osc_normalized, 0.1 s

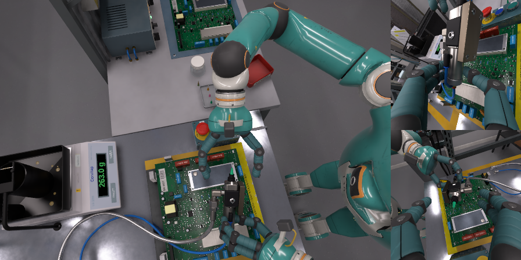R 489 -117 213, 13 78 -62, 97 -23 -9, 91, tips 0 -56 146, 12 52 147, -12 51 147. L 506 -11 140, 63 -64 -45, -72 -24 -65, 22, tips 0 20 145, 12 -19 146, -12 -20 147. Camera 571 -29 737, -4 -35 -93, -98 19 -3

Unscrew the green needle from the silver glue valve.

[-0.018, -0.027, -0.001, 0.053, 0.067, -0.076, -0.20, 0.000, 0.014, -0.003, 0.000, -0.020, -0.022, 0.000, -0.020, -0.025, 0.000, 0.000, 0.000, 0.000, 0.000, 0.000, 0.88, 0.000, 0.000, 0.000, 0.000, 0.000, 0.000, 0.000, 0.000, 0.000]
